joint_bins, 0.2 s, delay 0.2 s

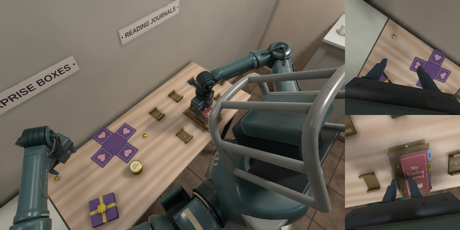R joints 107 43 -107 118 -83 80 -117, 389 -150 75, 1 -1 -100, 17 -98 1, 30. L joints 129 68 -122 93 -85 87 -130, 479 441 167, 17 9 -98, 48 -88 0, 81. Torso joints 298. Base. Camera 33 274 822, 46 -34 -82, -60 -80 -1

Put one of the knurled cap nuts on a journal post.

137 140 133 124 137 140 119 117 111 122 128 97 134 113 100 78 128 128 128 128
